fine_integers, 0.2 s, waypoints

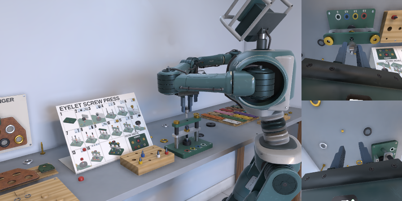R 351 -340 194, -1 -1 -100, -83 55 0, 37. L 343 -86 199, 1 0 -100, 77 64 1, 25. Base. Camera 134 1192 540, 28 -93 -22, -96 -29 -3
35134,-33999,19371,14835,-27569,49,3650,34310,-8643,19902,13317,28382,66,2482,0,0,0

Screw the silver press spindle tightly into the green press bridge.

35132,-33993,19374,14833,-27570,51,3650,34242,-8588,19424,13581,28258,68,0,-12,-5,0
